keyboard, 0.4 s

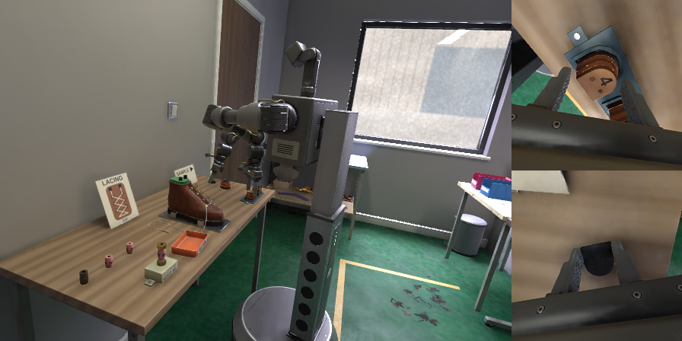R -228 528 1647, -34 94 1, 4 0 100, 38. L 23 487 1402, 0 100 0, -47 0 88, 66. Base. Camera 544, 2 26 97, 100 -9 0

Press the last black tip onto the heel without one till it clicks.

R> x3 L> a17 r35 w2 k1 e6 j2
